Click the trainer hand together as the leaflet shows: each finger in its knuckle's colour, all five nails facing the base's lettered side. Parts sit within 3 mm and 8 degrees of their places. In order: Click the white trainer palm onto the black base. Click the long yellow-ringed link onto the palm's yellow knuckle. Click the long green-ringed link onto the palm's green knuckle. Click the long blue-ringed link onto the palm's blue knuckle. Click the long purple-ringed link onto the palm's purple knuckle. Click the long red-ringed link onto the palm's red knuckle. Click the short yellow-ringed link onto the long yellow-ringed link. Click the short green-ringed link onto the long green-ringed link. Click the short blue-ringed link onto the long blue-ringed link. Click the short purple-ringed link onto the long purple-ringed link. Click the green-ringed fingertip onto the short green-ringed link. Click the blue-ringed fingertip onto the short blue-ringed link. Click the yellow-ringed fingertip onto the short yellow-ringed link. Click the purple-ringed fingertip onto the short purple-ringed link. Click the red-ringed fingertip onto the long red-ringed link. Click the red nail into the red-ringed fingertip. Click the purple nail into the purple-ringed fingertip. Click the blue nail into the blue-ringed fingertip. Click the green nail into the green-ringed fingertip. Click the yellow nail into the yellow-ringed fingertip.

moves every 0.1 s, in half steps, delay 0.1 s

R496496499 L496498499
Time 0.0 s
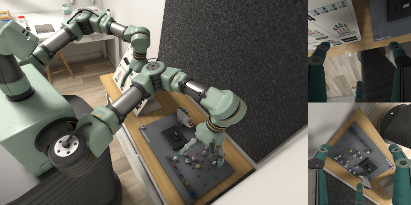C546 R556639322500600500427500568142t500418647i571541647m429541647e508595370 L493640413500600500573500432142t500582647i571459647m429459647e427580440

R496492499 L496492499
R496478499e500486500 L496478499e502484498
R498460500e500468500 L498460500e502466498
R498440500e500450500 L498440500e502448498
R498434500e500442500 L496434499e502442498
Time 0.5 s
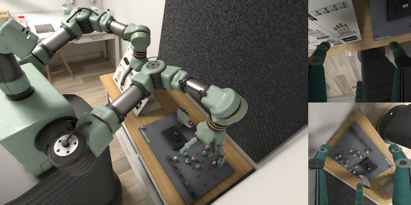C546 R556636322500600500427500568142t500418647i571541647m429541647e508593370 L493637413500600500573500432142t500582647i571459647m429459647e427577440

R496436499e500444500 L496436499e502444498
R496440499e500448500 L496442499e502448498
R496448499e500456502 L498450500e504454501
R498462500e502468502 L498462500e503464503
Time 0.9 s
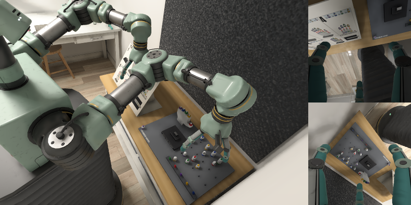C546 R556626321500600500427500568142t500418647i571541647m429541647e508582370 L492627413500600500573500432142t500582647i571459647m429459647e427567440

hold
hold
hold
hold
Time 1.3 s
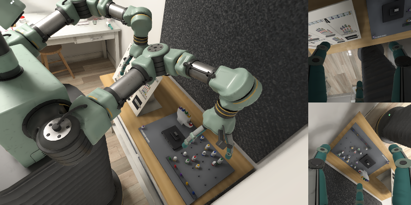C546 R556621321500600500427500568142t500418647i571541647m429541647e508578370 L493622413500600500573500432142t500582647i571459647m429459647e428562440

hold
R496494499 L496496499
hold
B499500504
B498499512
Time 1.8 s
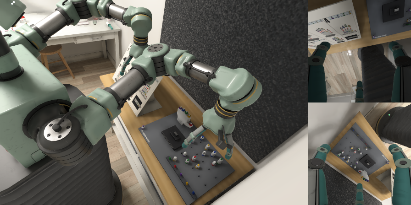C546 R556621321500600500427500568142t500418647i571541647m429541647e508578370 L493622413500600500573500432142t500582647i571459647m429459647e427562440

B497499523
B495498533
B494498543
B492497552
